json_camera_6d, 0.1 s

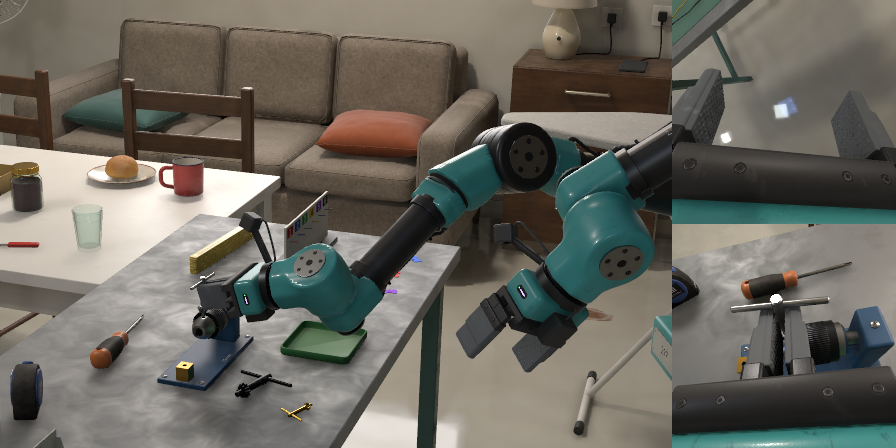R -192 108 1708, -90 15 41, 35 -31 89, 7. L 195 147 1338, -59 68 43, 73 24 64, 94. Camera 789, 2 -94 -33
{"right": {"position": [-0.192, 0.108, 1.708], "rotation": [-0.255, -0.941, -0.224, 0.350, -0.305, 0.886], "gripper": 0.007}, "left": {"position": [0.195, 0.147, 1.338], "rotation": [-0.332, -0.691, 0.642, 0.733, 0.239, 0.636], "gripper": 0.094}}

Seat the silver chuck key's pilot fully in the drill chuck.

{"right": {"position": [-0.192, 0.111, 1.709], "rotation": [-0.254, -0.941, -0.224, 0.350, -0.305, 0.886], "gripper": 0.000}, "left": {"position": [0.195, 0.147, 1.338], "rotation": [-0.332, -0.691, 0.642, 0.733, 0.239, 0.636], "gripper": 0.094}}
